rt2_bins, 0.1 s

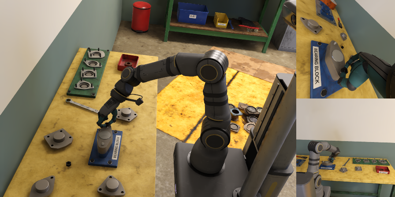R 463 -50 69, 2 2 -100, 77 64 3, 6, tips 15 26 90, 16 51 92, 5 38 53. Base. Camera 350 812 836, -3 -81 -58, -99 -4 11

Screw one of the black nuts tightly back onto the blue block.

0 128 128 128 128 128 99 255 128 128 128 128 128 128 128 128 128 128 128 128
